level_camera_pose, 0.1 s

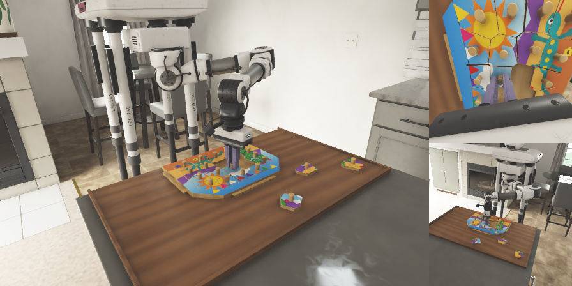R 42 401 746, 0 100 0, -76 0 64, 13. Base. Camera 1358, -1 40 91, 100 4 0
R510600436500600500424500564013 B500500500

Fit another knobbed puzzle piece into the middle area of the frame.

R510600436501600500423501564029
